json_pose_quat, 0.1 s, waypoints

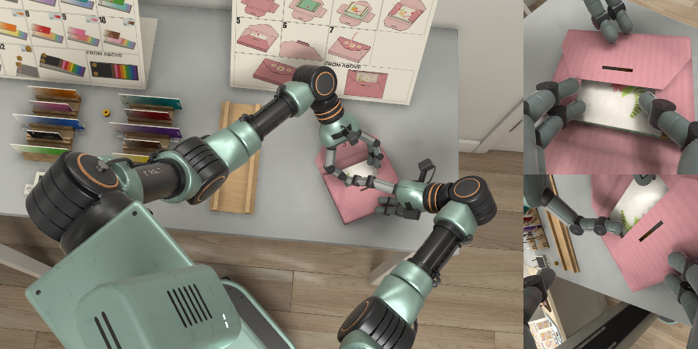R 512 22 78, -35 65 -68, 33 -59 -74, 107, tips 0 -63 145, 12 62 147, -12 61 147. L 552 77 31, -3 -74 -68, -97 18 -14, 53, tips 0 36 145, 12 -37 147, -12 -32 146. Base. Camera 112 -83 1308, 20 22 -95, 75 -67 0
{"right": {"position": [0.512, 0.022, 0.078], "rotation": [0.390, -0.887, -0.229, 0.097], "gripper": 0.107, "thumb": [0.000, -0.063, 0.145], "index": [0.012, 0.062, 0.147], "middle": [-0.012, 0.061, 0.147]}, "left": {"position": [0.552, 0.077, 0.031], "rotation": [0.263, 0.564, -0.721, 0.306], "gripper": 0.053, "thumb": [0.000, 0.036, 0.145], "index": [0.012, -0.037, 0.147], "middle": [-0.012, -0.032, 0.146]}, "base": [0.000, 0.000, 0.000]}

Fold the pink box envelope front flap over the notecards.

{"right": {"position": [0.511, 0.021, 0.074], "rotation": [0.393, -0.885, -0.228, 0.100], "gripper": 0.116, "index": [0.012, 0.070, 0.144], "middle": [-0.012, 0.070, 0.145]}, "left": {"position": [0.553, 0.077, 0.030], "rotation": [0.267, 0.563, -0.720, 0.304], "gripper": 0.076, "thumb": [0.000, 0.049, 0.145], "index": [0.012, -0.041, 0.146], "middle": [-0.012, -0.048, 0.146]}}
